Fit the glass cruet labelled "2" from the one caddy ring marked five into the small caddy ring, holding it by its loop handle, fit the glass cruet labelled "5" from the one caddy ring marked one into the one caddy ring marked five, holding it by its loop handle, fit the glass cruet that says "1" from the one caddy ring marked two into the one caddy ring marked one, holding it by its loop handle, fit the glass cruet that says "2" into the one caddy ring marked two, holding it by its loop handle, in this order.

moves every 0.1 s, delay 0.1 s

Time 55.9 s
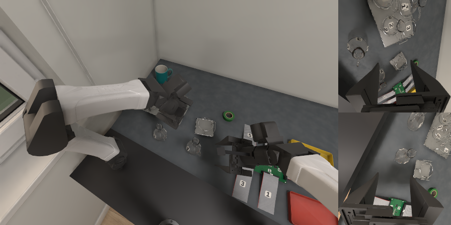C557 R543643295462588528517476596075 L501639344531590532551456574075

hold
hold
hold
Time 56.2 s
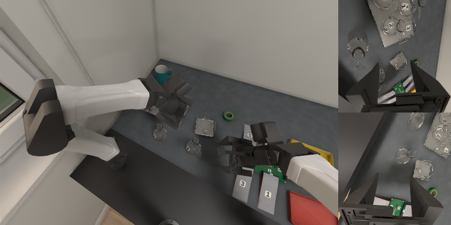C557 R543643295462588528517476596075 L501639344531590532551456574075

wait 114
L492501497
done
